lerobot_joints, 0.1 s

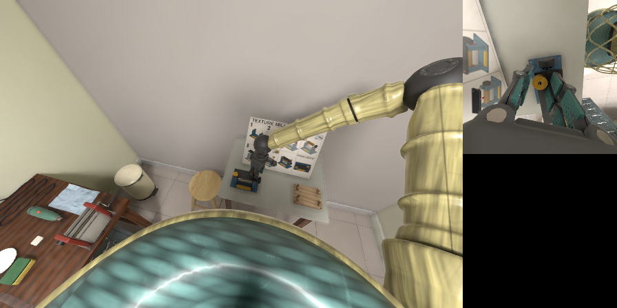R joints 106 18 44 113 89 47 -155, 602 -11 122, 0 0 -100, -90 44 0, 35. Torso joints 820. Camera 124 18 862, 60 15 -78, 24 -97 0
{"j1.pos": 106.3, "j2.pos": 18.0, "j3.pos": 43.7, "j4.pos": 113.4, "j5.pos": 89.5, "j6.pos": 46.5, "j7.pos": -154.7, "grip.pos": 31, "t1.pos": 820.4}

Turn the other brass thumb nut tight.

{"j1.pos": 106.3, "j2.pos": 18.0, "j3.pos": 43.7, "j4.pos": 113.5, "j5.pos": 89.4, "j6.pos": 46.5, "j7.pos": -154.3, "grip.pos": 31, "t1.pos": 820.5}
